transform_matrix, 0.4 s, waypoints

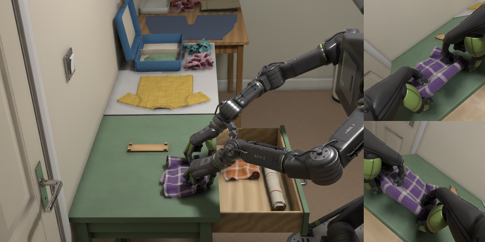R 612 56 798, 8 17 -98, 98 18 11, 43, tips 15 18 125, 23 76 125, 6 76 125, -10 41 66, -22 40 59. L 607 183 798, 8 -18 -98, -98 16 -11, 42, tips 15 -18 124, 24 -76 126, 6 -76 125, -10 -40 66, -21 -39 60. Base. Camera 587 1552 1828, 5 -87 -50, -100 -4 -3
right matrix: -0.193 0.978 0.084 0.612 0.969 0.177 0.173 0.056 0.154 0.114 -0.981 0.798; gripper: 0.043; thumb: 0.015 0.018 0.125; index: 0.023 0.076 0.125; middle: 0.006 0.076 0.125; ring: -0.010 0.041 0.066; little: -0.022 0.040 0.059
left matrix: -0.178 -0.981 0.082 0.607 -0.971 0.161 -0.176 0.183 0.159 -0.111 -0.981 0.798; gripper: 0.042; thumb: 0.015 -0.018 0.124; index: 0.024 -0.076 0.126; middle: 0.006 -0.076 0.125; ring: -0.010 -0.040 0.066; little: -0.021 -0.039 0.060
base: 0.000 0.000 0.000

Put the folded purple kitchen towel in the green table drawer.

right matrix: -0.193 0.978 0.083 0.612 0.969 0.177 0.172 0.056 0.154 0.114 -0.982 0.796; gripper: 0.033; thumb: 0.015 0.023 0.124; index: 0.023 0.071 0.125; middle: 0.006 0.071 0.125; little: -0.021 0.040 0.059
left matrix: -0.177 -0.981 0.082 0.608 -0.971 0.161 -0.175 0.183 0.159 -0.110 -0.981 0.796; gripper: 0.034; thumb: 0.015 -0.022 0.124; index: 0.024 -0.070 0.126; middle: 0.006 -0.071 0.125; little: -0.021 -0.039 0.059
